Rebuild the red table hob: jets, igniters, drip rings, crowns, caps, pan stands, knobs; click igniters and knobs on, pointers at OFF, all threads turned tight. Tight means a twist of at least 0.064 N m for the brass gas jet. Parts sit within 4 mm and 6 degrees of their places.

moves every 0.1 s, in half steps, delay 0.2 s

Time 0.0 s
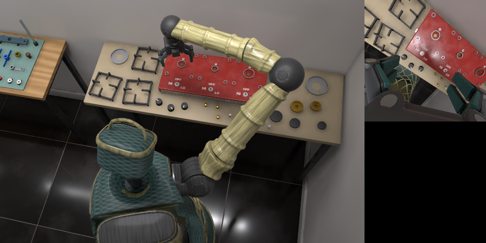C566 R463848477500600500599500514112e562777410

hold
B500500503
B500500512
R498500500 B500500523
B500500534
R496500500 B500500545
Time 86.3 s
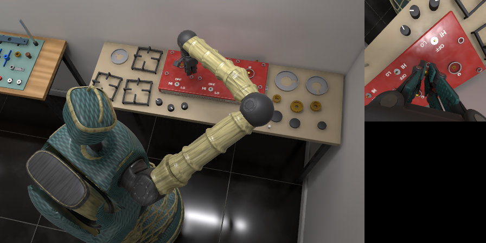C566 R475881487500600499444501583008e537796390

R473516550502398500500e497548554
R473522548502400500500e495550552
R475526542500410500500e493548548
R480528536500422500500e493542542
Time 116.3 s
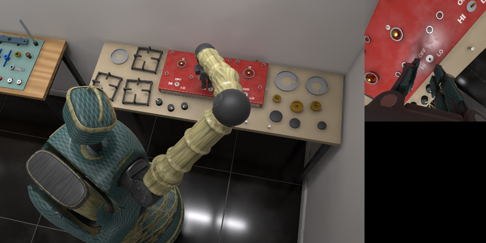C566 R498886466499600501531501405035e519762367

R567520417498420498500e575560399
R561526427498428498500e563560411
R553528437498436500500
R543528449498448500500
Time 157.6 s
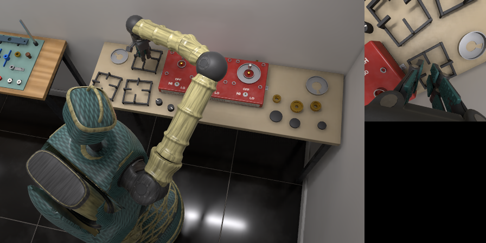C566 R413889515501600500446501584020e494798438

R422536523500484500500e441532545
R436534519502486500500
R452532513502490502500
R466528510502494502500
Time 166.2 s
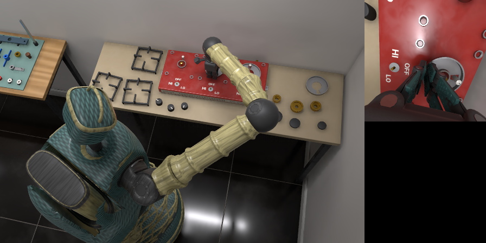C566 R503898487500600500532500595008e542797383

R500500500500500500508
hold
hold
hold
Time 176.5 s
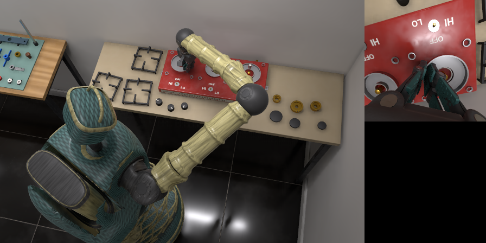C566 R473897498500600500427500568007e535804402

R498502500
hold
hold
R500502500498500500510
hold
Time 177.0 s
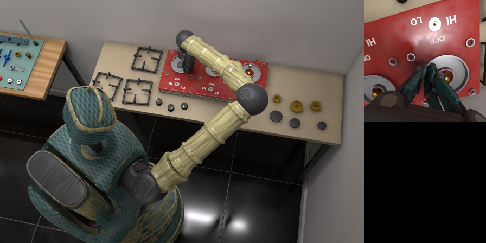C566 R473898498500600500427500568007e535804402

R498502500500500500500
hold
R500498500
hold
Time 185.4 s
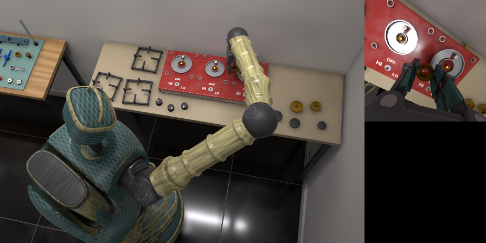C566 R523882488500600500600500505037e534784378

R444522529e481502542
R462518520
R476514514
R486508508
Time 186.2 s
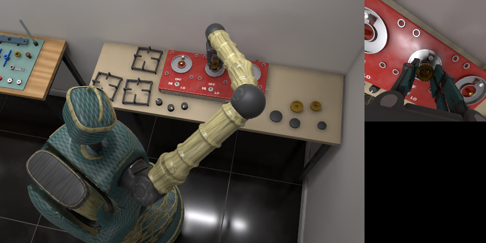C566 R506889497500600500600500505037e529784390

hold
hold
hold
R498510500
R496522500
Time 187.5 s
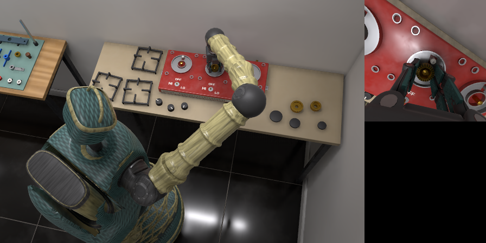C566 R506896497500600500600500505037e530787392

R500500500
hold
hold
hold
R500500500500500500513
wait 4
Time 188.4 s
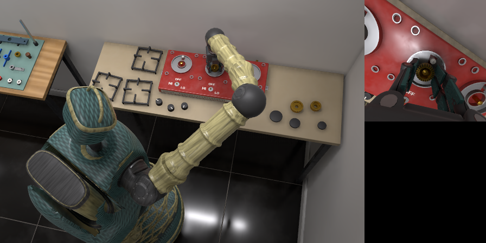C566 R506896497500600500600500505050e530787392

hold
R500492500
R500484500
R500472500
R504464498
R510454494
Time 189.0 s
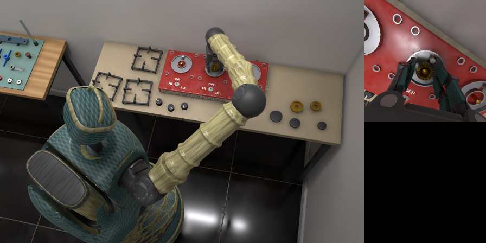C566 R506894497500600500600500505050e530785391

R518448490500500500505e504486472
R532446482e510490462
R546450477500500500510e515492456
R562458467e521496448
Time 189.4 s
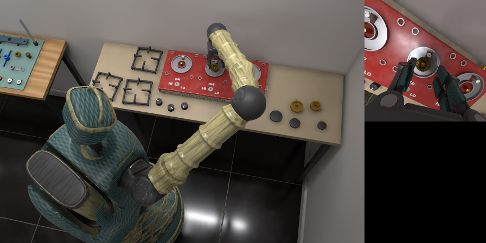C566 R509883495500600500600500505055e530782384

R575466461500500500506e523502444
R587476455e527508440
R593484451498500500506e529514440
R597494449e531518442
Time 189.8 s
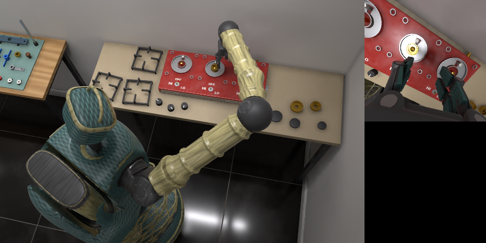C566 R524874488500600501600500505067e536782371

R599500447498500498506e529520442
R599504447e527520444
R597508447500500500504e525524448
R597512449e525526452
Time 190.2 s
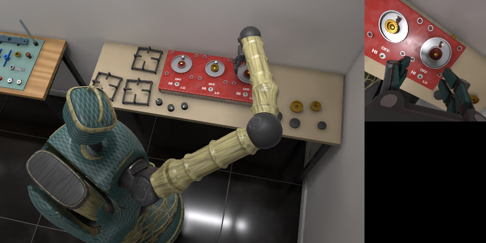C566 R546873476500600500600500505080e542787359

R597516449500500498503e523528456
R595522449e523528460
R595526449e522532464
R591532451e520534470
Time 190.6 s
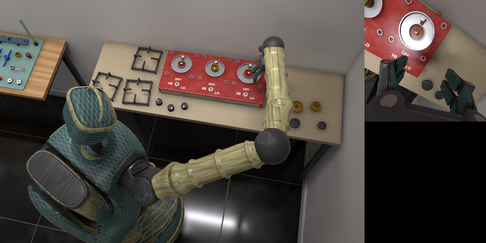C566 R568876465500600500600500505088e548794348

R587540453e518534474
R579546457e518534480
R568552463e518534486
R556552471e516532492
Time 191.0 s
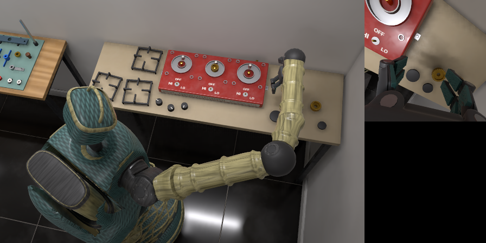C566 R588884454500600500600500505088e552801342

R544550477e514528494
R530544482e510524498
R520536488e508518500
R510526494e506512502
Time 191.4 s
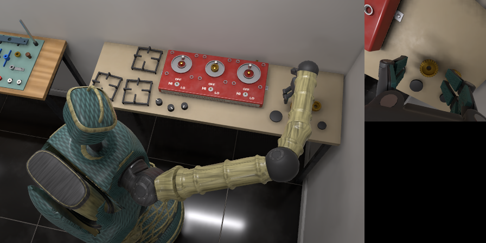C566 R600896447500600500600500505088e555808341

R504516496e502504502
R500508498e502506502
R500502500
hold
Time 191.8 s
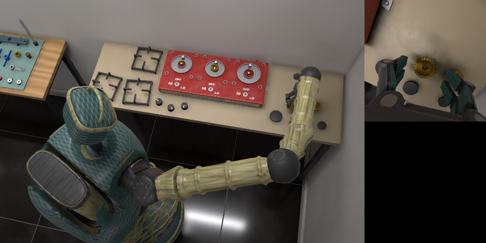C566 R602902446500600500600500505088e556810341

R498500500
hold
hold
hold
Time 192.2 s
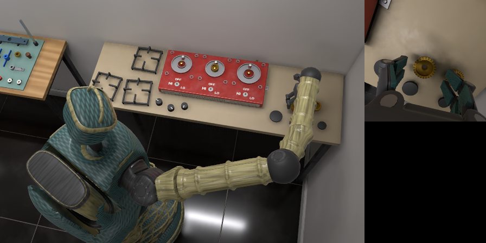C566 R602902446500600500600500505088e556810341

R498516500498500500485
R496530500498500500484
R496534500500500500500
R498528500
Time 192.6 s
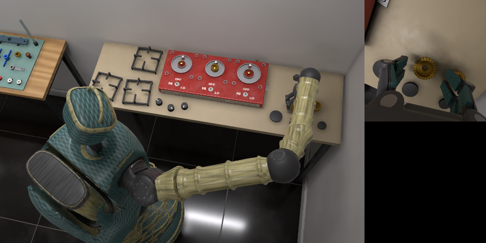C566 R602905446500600499600500505072e556811342

R498514500
R498504502
hold
R498498500500500500482
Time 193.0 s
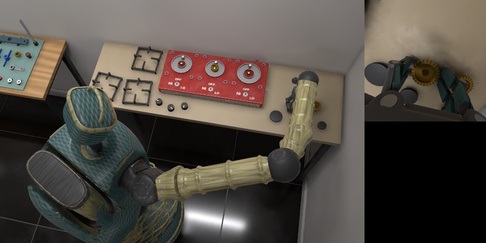C566 R602910446500600500600500505072e557812342

hold
hold
hold
hold
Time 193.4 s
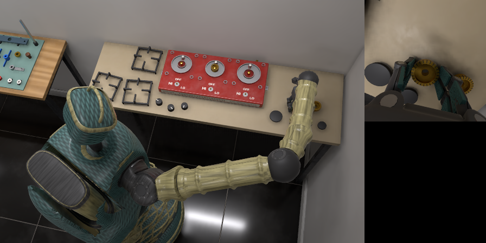C566 R602909446500600500600500505058e557812342

R500500502500500500493
R500500502500500500504
hold
hold
hold
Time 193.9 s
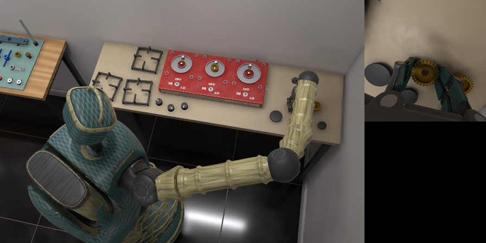C566 R602909446500600500600500505058e557812342

hold
R496490502
R492480506
R484464512e496488500
R474452520e494482502
R462444530e490474514
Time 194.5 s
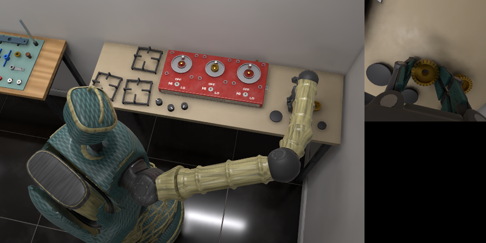C566 R601907447500600500600500505058e556811342

R447442541e486468520
R433446551e484466528
R425450559e482466538
R417460563e479468546
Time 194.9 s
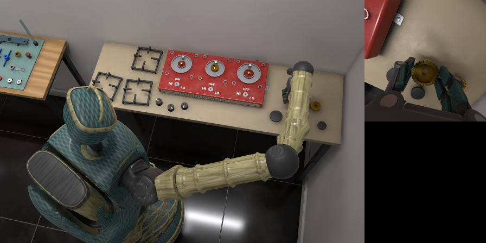C566 R591896454500600500600500505058e553804346

R413470567e479470550
R413478567e479474554
R411486567e479478558
R415496565e479484558
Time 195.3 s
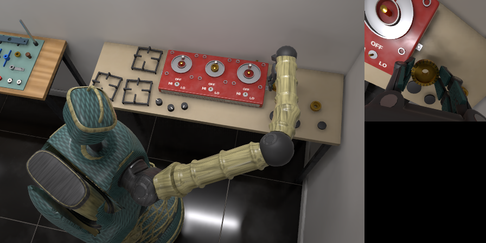C566 R573888468500600500600500505058e549797357

R421500561e479488556
R433504551e483492548
R447508541
R462508528
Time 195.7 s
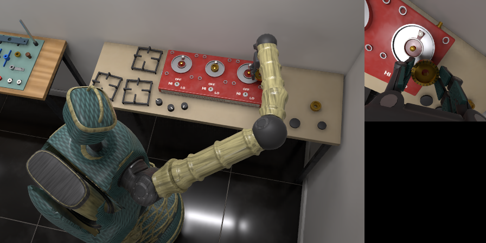C566 R555888482500600499600500505058e544794370

R474508518
R486504510
R494500504
R498498502
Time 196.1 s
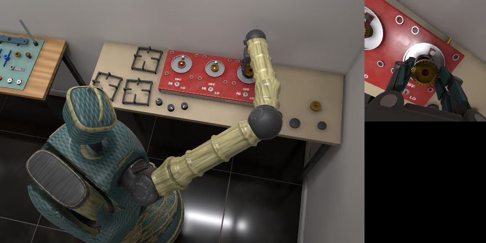C566 R548890488500600499600500505058e542794375

hold
hold
R500498500
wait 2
R498498500
hold
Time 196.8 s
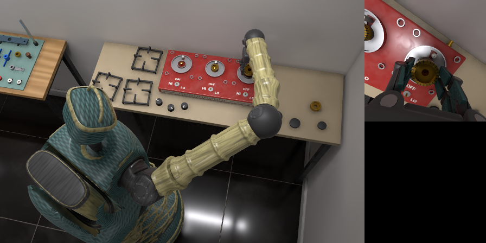C566 R547890489500600500600500505058e542794375

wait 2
R498506498
R498516498
R498520498
R500518500
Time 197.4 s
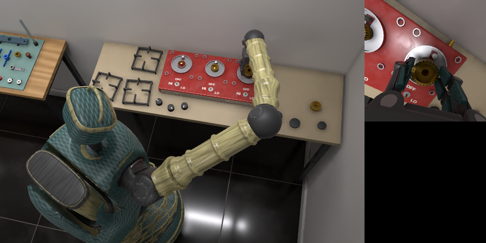C566 R547892488500600500600500505058e542794376

R500516500
R498512500e506512500
R498506500e506510498
Re502502498
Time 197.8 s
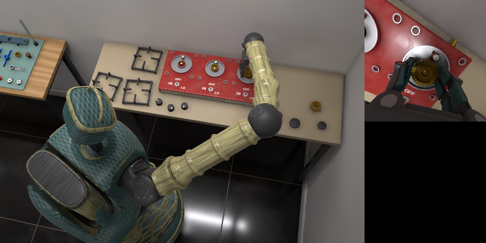C566 R547896488500600500600500505058e543796376

hold
hold
R500500500500500500512
hold
hold
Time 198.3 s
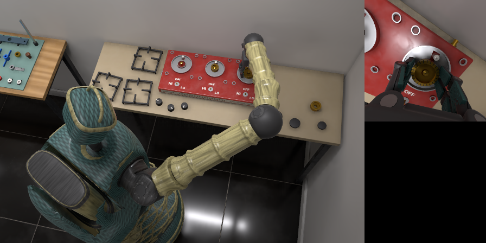C566 R547896488500600500600500505058e544797376

hold
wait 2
R498492500
R498482500
R500470500
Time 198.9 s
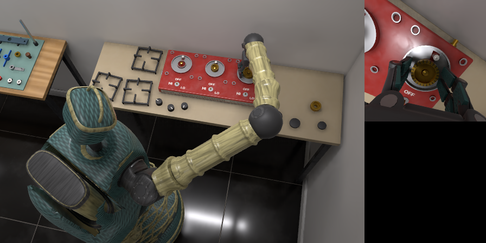C566 R547896488500600500600500505070e543796376

R504460498
R512454494
R520448488
R534448480e504492468
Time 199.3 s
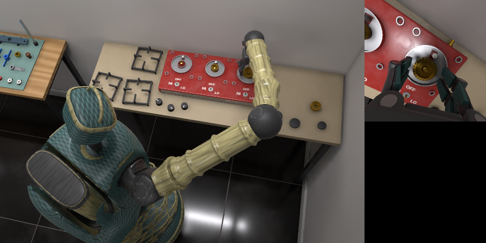C566 R548889488500600500600500505070e542793374

R548452473500500500503e510500464
R566462465e513502460
R579472457500500500504e515506460
R589482451e517514458
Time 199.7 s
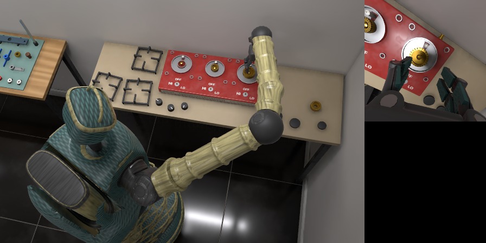C566 R557878483500600500600500505074e544792366

R593492449e519520460
R597500447e520522464
R597508447498500500503e518524468
R595514447e518528472
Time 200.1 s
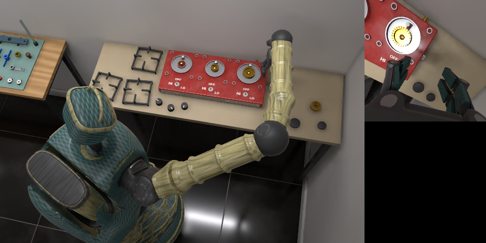C566 R577875472500600500600500506075e548796357

R595520449500500498500e518530474
R593526449e518530478
R589534449e518534484
R583542455e518536490
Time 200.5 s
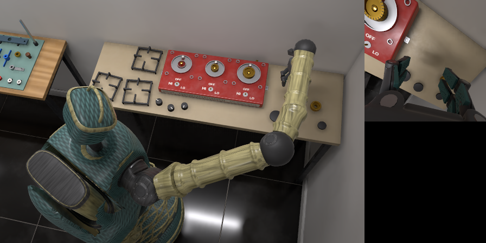C566 R599879460499600500600501506078e552803351

R575550459e516534494
R562554467e514534498
R548552473e514534498
R534546480
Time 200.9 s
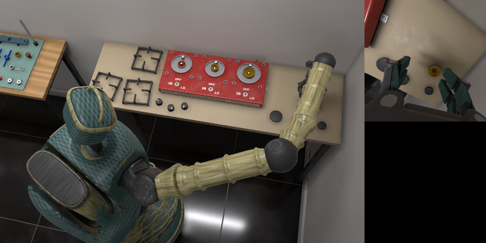C566 R617889450499600500600501505078e556811349

R522540486
R512528494
R504518498
R500510500
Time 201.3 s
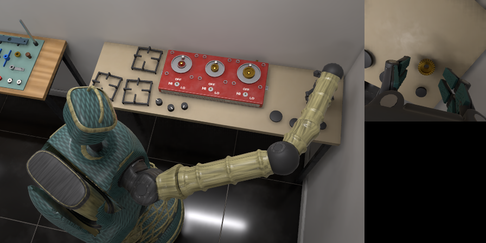C566 R624899446500600500600500505078e558816350

R500504500
hold
hold
hold
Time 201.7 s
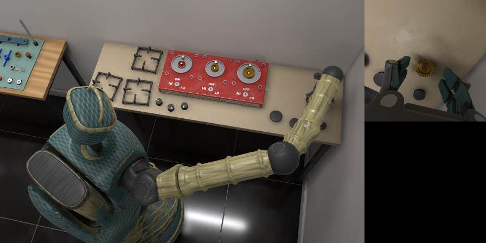C566 R625901446500600500600500505078e558817350

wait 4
R496514500500500500485
R496530498500500500484
R498536498
R498530500
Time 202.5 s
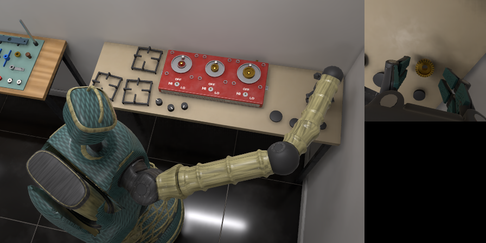C566 R624904446500600500600500505066e558818350

R498516500
hold
hold
R498498500500500500482
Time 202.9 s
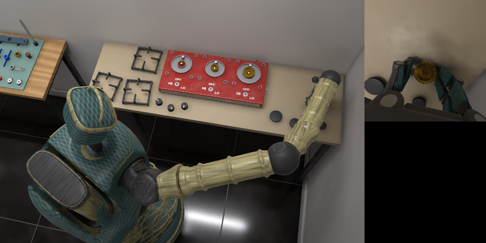C566 R624909446500600500600500505062e559819350

hold
hold
hold
hold
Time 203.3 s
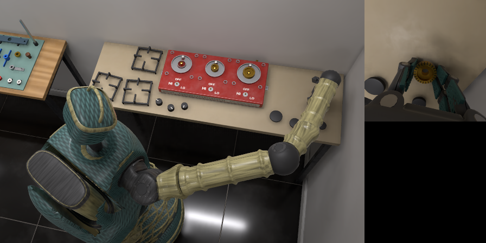C566 R624909446500600500600500505048e559819350

R498498502500500500493
R498498502500500500504e502506498
hold
hold
hold
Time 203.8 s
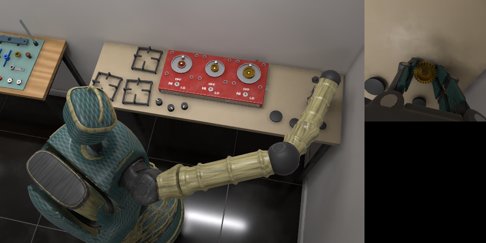C566 R624909446500600500600500505048e559820350

hold
R494490502
R488480504
R476468508
R464462514
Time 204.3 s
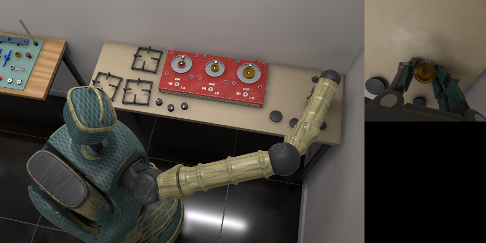C566 R623907446500600500600500505048e559819350

R450456519
R434454525e488466492
R418452531e488466494
R408456535e486464500
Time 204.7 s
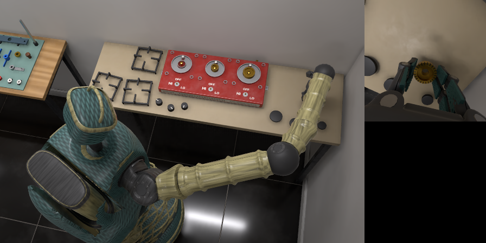C566 R612899450500600500600500505048e556812348

R401460539e484462506
R397466541e484464510
R391472541e482466514
R389476541e482468520
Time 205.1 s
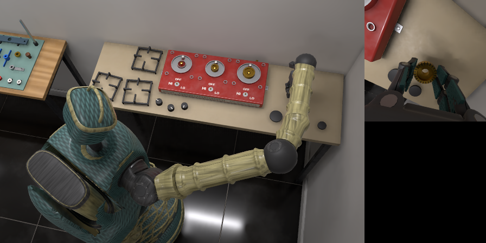C566 R591890458500600500600500505048e553803348

R389480543e482470524
R389482545e480468530
R391486543e480470534
R389486543e478472538
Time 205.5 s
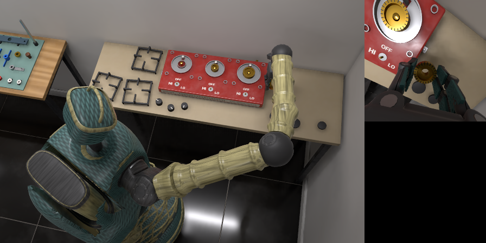C566 R567886467500600500600500505048e548796354

R389488543e475472542
R389490543e473472546
R389492543e473474548
R389494541e471476552
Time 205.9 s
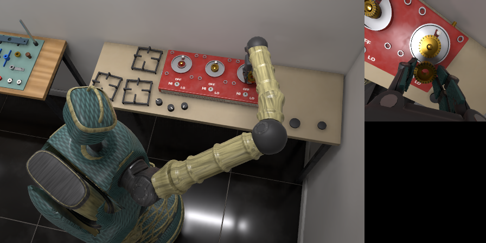C566 R543884477500600500600500505048e543789363

R389496543e467476554
R389496543e465478558
R389496543e461480560
R391498541e459482559
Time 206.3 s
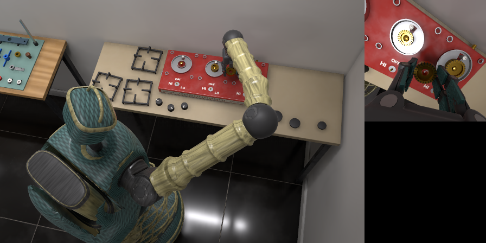C566 R518883486500600500600500505048e535784375

R391500543e457484563
R391502543e455486565
R393506541e455488563
R400508537e453492561
